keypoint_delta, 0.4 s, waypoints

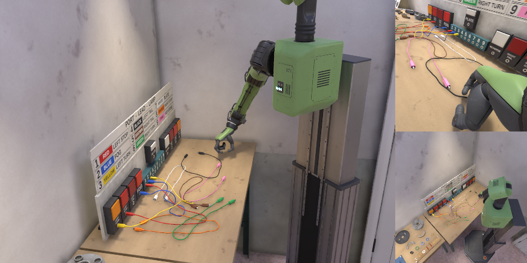R 110 841 1694, 10 94 -32, -97 2 -26, 13, tips 17 27 106, 17 67 108, 6 43 74, -10 41 66. Base. Camera 877, -2 39 92, 100 4 0

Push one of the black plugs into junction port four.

R499497500506500502498501499t501499500i500500499m500500500r500500500 B500500500
